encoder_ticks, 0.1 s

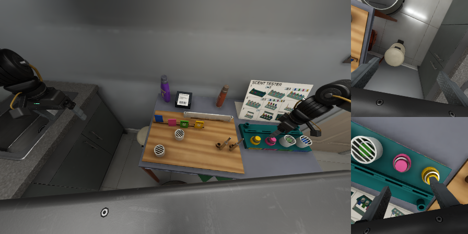R joints 78 81 -93 100 -75 -5 78, 381 -577 144, 1 -1 -100, -50 86 -1, 73. L joints 136 56 -130 125 -76 19 150, 414 395 337, 0 0 -100, 4 100 0, 110. Torso joints 885. Base. Camera 122 -5 710, 57 -4 -82, -8 -100 0
2938,2966,985,3183,1193,1993,2941,73,3590,2685,567,3471,1181,2265,3756,110,885,0,0,2048

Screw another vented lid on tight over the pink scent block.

2946,2912,986,3265,1171,1972,2846,73,3590,2685,568,3470,1181,2265,3756,110,885,0,0,2048
